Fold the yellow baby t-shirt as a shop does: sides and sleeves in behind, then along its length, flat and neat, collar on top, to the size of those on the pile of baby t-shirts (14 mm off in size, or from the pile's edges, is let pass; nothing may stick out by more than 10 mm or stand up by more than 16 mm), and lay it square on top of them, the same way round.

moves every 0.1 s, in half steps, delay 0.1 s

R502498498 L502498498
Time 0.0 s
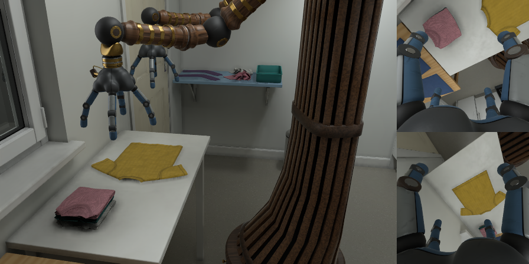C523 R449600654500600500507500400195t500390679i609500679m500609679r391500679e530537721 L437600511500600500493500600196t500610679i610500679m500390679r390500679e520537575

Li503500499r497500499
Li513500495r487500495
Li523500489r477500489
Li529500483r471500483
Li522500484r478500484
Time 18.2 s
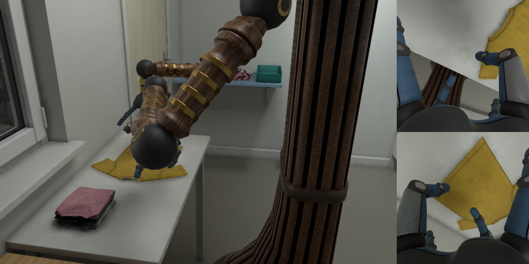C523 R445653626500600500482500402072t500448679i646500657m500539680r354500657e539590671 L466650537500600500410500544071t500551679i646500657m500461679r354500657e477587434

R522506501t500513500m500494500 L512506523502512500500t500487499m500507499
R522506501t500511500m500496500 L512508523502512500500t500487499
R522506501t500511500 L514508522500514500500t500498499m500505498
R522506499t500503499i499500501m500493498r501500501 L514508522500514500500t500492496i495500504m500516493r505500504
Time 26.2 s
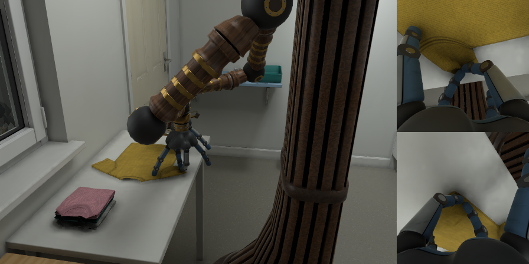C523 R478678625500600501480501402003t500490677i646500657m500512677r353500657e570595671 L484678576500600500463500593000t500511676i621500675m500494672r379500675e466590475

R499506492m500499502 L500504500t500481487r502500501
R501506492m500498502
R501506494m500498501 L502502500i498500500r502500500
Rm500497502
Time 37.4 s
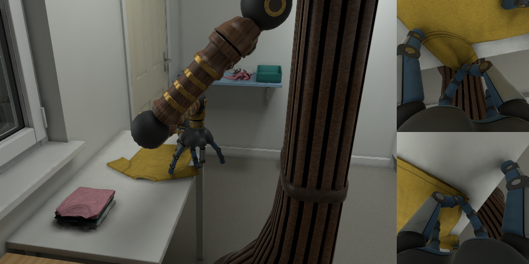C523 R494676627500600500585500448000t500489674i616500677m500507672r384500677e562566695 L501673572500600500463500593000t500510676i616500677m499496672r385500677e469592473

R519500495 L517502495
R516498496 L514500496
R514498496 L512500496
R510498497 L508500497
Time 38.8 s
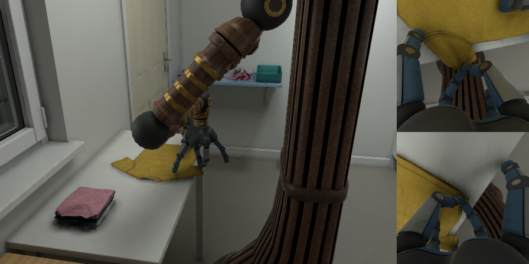C523 R498675626500600500586499448000t500489674i616500677m500507672r384500677e565566695 L504671572501600500464500593000t500510676i616500677m499496672r385500677e469593474

R500494498 L494480501
R500494500 L492480501500502500500
R498494500 L488480502500502500500
R498494498 L486478502500502500500
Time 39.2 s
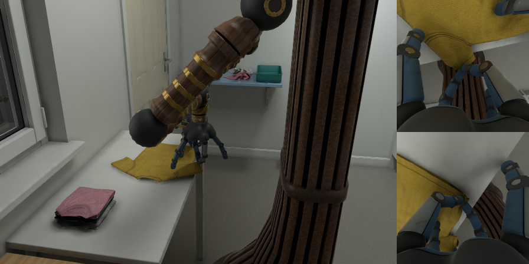C523 R497674627500600500586500448000t500489674i616500677m500507672r384500677e565565695 L503667572501600500465500594000t500510676i616500677m499496672r385500677e468591474

R498494498 L482478503500504500500e492492503
R498494498 L480480503
R496494501 L478480503500504500500
R494494501 L475480506
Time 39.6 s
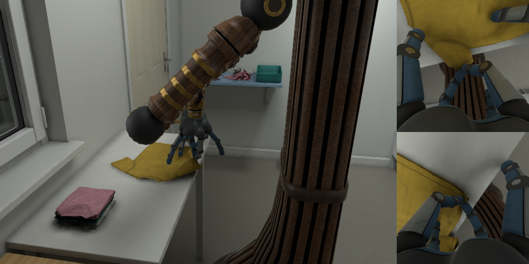C523 R496673627500600500586499448000t500489674i616500677m500507672r384500677e564565696 L499662573501600500467500594000t500510676i616500677m499496672r385500677e466589474

R494496501 L471480507500504502500
R494496501 L469482507500504502500
R492494501 L467486507500504500500
R492494501 L463486508500504500500
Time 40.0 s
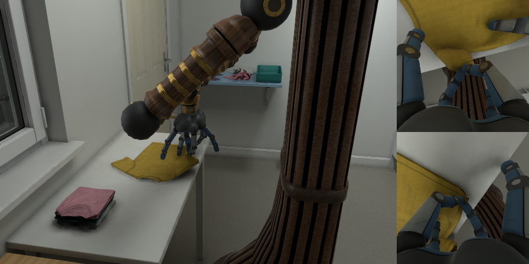C523 R495673627501600500586499448000t500489674i616500677m500507672r384500677e563564696 L492658575500600500470500595000t500510676i616500677m499496672r385500677e462586475

R492496501e495504497 L461488508500504500500
R492498499 L461490510502504500500
R492498499 L459492510502504502500
R490496502 L459494510500504502500
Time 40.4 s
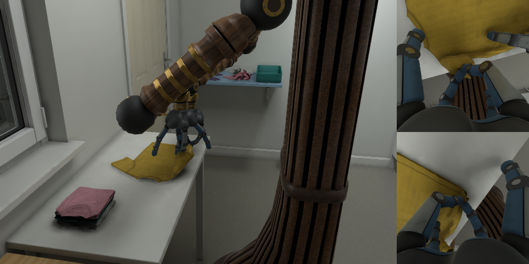C523 R493672628501600500585499448000t500489674i616500677m500507672r384500677e563565696 L484656578501600500473500596000t500510676i616500677m499496672r385500677e459582476

R490496502 L459498508500504500500
R490498502 L459500508500504500500
R492500501 L457502509500504502500
R492500501 L459504510502504502500
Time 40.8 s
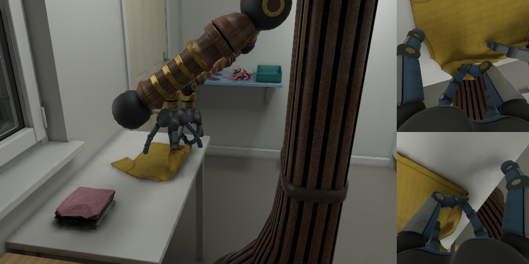C523 R490672629501600500586499448000t500489674i616500677m500507672r384500677e561564696 L474656580501600500476500597000t500510676i616500677m499496672r385500677e456578478

R492500501 L463508510502504500500
R492500501 L465510507500504500500
R492500499 L467510507500504502500
R494500499 L467512507500504502500
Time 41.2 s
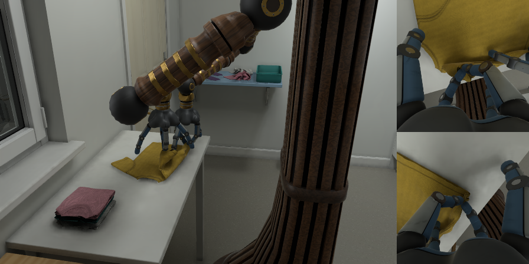C523 R488672630501600500586499448000t500489674i616500677m500507672r384500677e559564695 L465658583501600500479500598000t500510676i616500677m499496672r385500677e455576480

R494500501 L471514507
R494500501 L473516506502504500500
R496502501 L476518504
R496502501 L480518503500504502500
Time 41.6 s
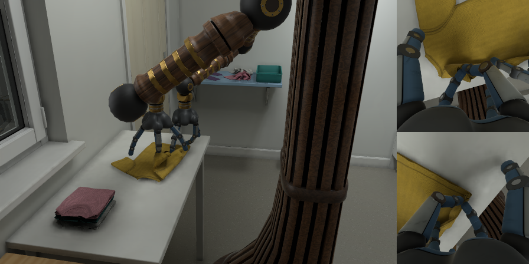C523 R486673630501600500586499448000t500489674i616500677m500507672r384500677e558565695 L458661585500600500482500598000t500510676i616500677m499496672r385500677e454575482

R498502500 L484518502
R498502498 L484518502500502502500
R498502498 L488518502502502500500
L490516500502502500500
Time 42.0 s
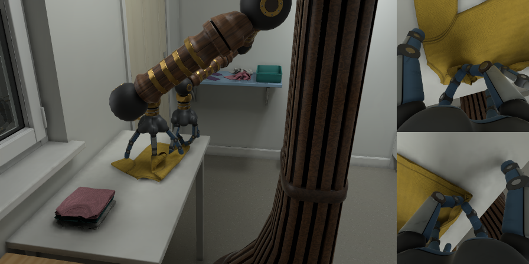C523 R486674630501600500585499448000t500489674i616500677m500507672r384500677e557565695 L454666586500600499485501599000t500510676i616500677m499496672r385500677e454575484

R500502498 L492516499
R500502498 L494516499500502502500
R500502500 L498516500
L498514500500502500500
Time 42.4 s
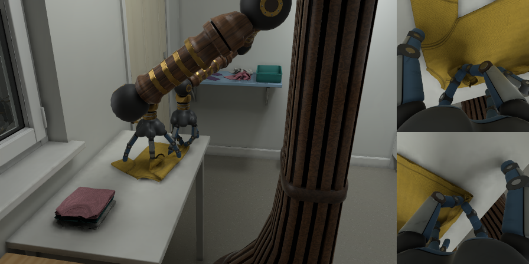C523 R485674630501600500585499448000t500489674i616500677m500507672r384500677e557565695 L452670586500600500486500599000t500510676i616500677m499496672r385500677e455576484

R502502498 L500512498
L500510498
L502506498
hold
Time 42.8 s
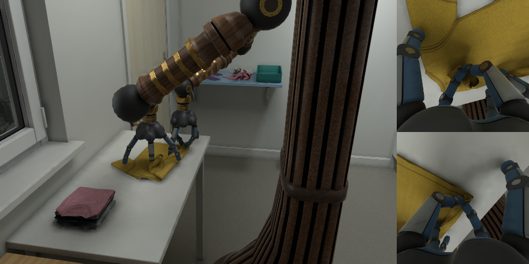C523 R485675630501600500585499448000t500489674i616500677m500507672r384500677e557566695 L451673586500600500487500599000t500510676i616500677m499496672r385500677e455577485

hold
hold
L504492497
L507486495
L511482492
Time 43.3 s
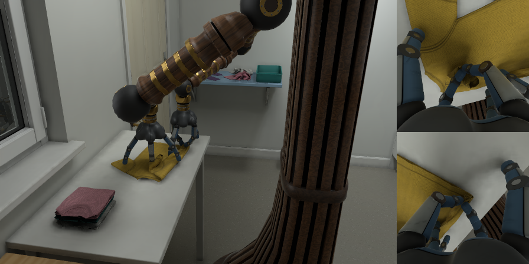C523 R485675630500600500586499448000t500489674i616500677m500507672r384500677e557566695 L451673586500600500487500599000t500510676i616500677m499496672r385500677e455577485

L513478492
L515476492
L517474491
L519474489
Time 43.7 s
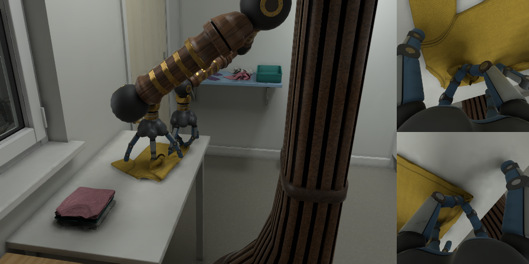C523 R485675630500600500586499448000t500489674i616500677m500507672r384500677e557566695 L454668585500600500487500599000t500510676i616500677m499496672r385500677e455576483

L522474486
L526476488
L528478488
L530480485
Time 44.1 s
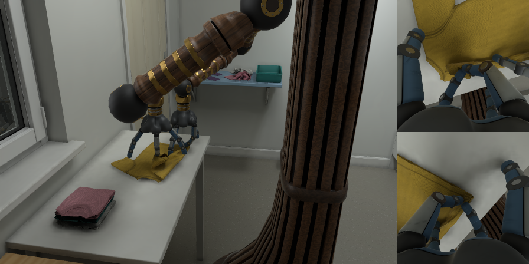C523 R485675630500600500586499448000t500489674i616500677m500507672r384500677e557566695 L458663583500600500487500599000t500510676i616500677m499496672r385500677e454575480

L530482485
L532486485
L532488485
L530492487
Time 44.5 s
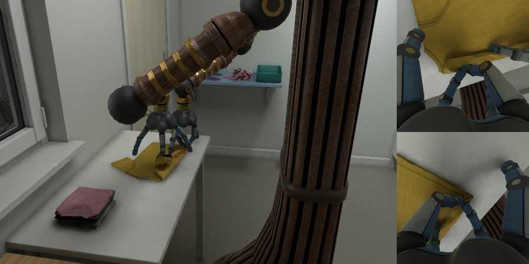C523 R485675630500600500586499448000t500489674i616500677m500507672r384500677e557566695 L465659580500600500487500599000t500510676i616500677m499496672r385500677e454576477

L528494488
L528496488
L524498488
L521498491e507510495
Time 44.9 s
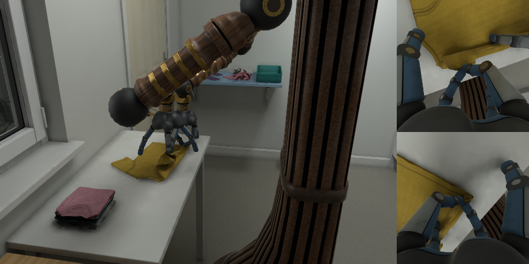C523 R485675630500600500586499448000t500489674i616500677m500507672r384500677e557566695 L471658578500600500487500599000t500510676i616500677m499496672r385500677e455577476

L517498491
hold
hold
hold
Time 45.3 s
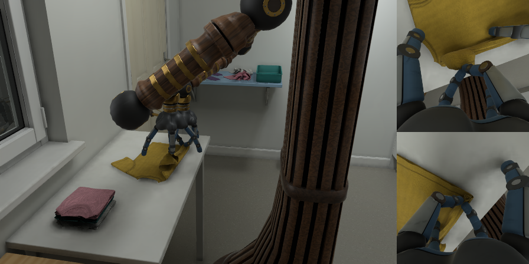C523 R485675630500600500586499448000t500489674i616500677m500507672r384500677e557566695 L474658577500600500487500599000t500510676i616500677m499496672r385500677e456578474

L502498498
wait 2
L496502499
L492504501
L486506502
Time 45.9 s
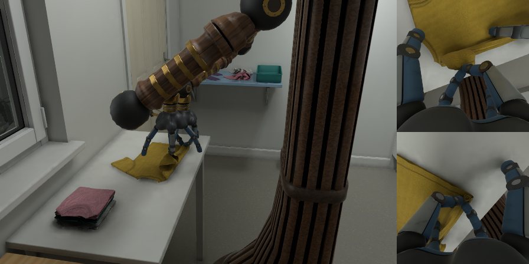C523 R485675630500600500586500448000t500489674i616500677m500507672r384500677e557566695 L474658577500600500487500599000t500510676i616500677m499496672r385500677e456578475

L482508503
L481510505
L481510505
L479512505
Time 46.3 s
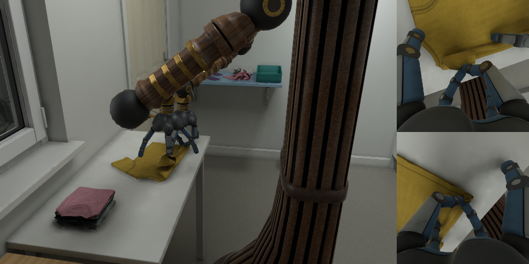C523 R485675630500600500586499448000t500489674i616500677m500507672r384500677e557566695 L470660578500600500487500599000t500510676i616500677m499496672r385500677e456578476

L479514505
L479518505
L481520505
L483520505
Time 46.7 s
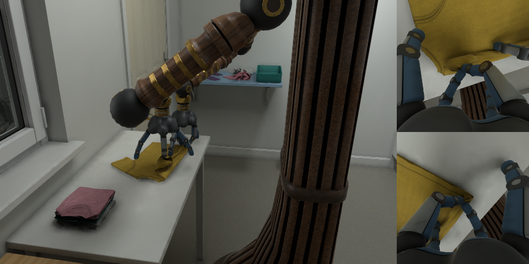C523 R485675630500600500586500448000t500489674i616500677m500507672r384500677e557566695 L465664579500600499487501599000t500510676i616500677m499496672r385500677e456578477

L483520505
L484520502
L486518502
L488516504
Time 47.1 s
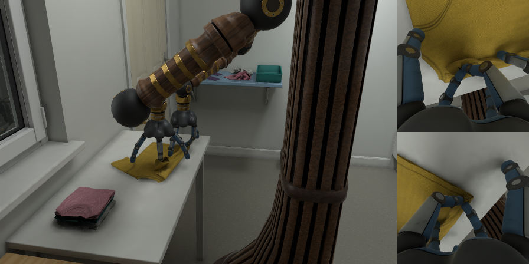C523 R485675630500600500586499448000t500489674i616500677m500507672r384500677e557566695 L461669581500600499487501599000t500510676i616500677m499496672r385500677e456578479

L490516503
L492514501
L494510501
hold
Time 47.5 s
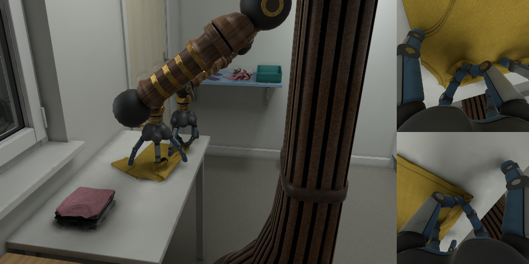C523 R485675630500600500586499448000t500489674i616500677m500507672r384500677e557566695 L458672582500600499487501599000t500510676i616500677m499496672r385500677e457579480

L500500498
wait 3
R500498500t500513491i503500499m500482487r498500499 L502496498t500484488i503500499m501519485r497500499
R498496500t500502498i513500493m500496497r486500492 L502494498t500496496i514500492m501504496r485500492
R496496499t500489503i523500487m500513505r478500487 L500494498t500509501i517500490m501486504r479500488
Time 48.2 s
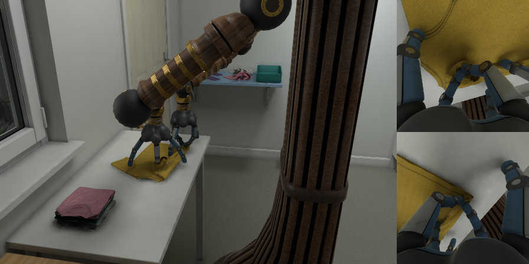C523 R485675631500600500586499448000t500489674i617500676m500507672r384500677e557565695 L458673582500600500487500599000t500510676i617500677m499496672r384500677e457579481

R496496499t500485505i521500487m500520507r482500489 L500494498t500514503i521500487m501479507r480500487
R494496501t500485505i516500488m500520507r484500489 L500494498t500514504i519500486m500479508r484500488
R492496501t500493502m500511503r489500491 L498494498t500507502m500489504r489500491
R492496499m500503501 L498494500
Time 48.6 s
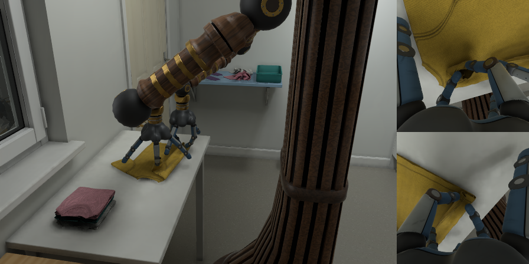C523 R483674631500600500586500448029t500475678i640500663m500524678r361500664e556565695 L457672582500600500487500599025t500523678i641500662m500479678r361500663e456579480

R494498499t500501500i505500496 L498496500i505500496
R494498501 L496496501
R494498501i504500496e497506496 L494496499
Lt500499500
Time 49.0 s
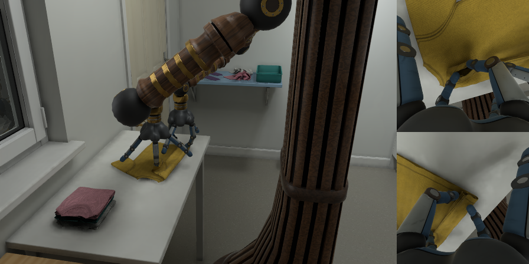C523 R482674631501600500586499448034t500473679i644500659m500527679r354500658e555565695 L456671583500600500487500599031t500525679i643500660m500475679r354500658e456578481

hold
hold
hold
R500496498t500501500m500499500 L498500502t500503500m500497500
Rt500505498i498500502m500493497r502500502 L493500505
